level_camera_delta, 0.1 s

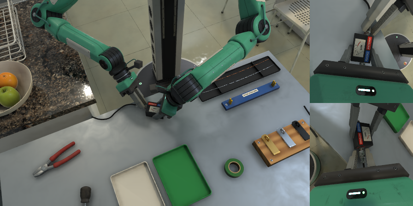R -86 833 518, 51 68 -53, -21 -50 -84, 24. L -26 840 489, -49 86 12, 23 0 97, 49. Camera 1740, -4 85 53, 100 4 0

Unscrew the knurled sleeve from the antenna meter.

R498500495536499493500 L500500499500500500490
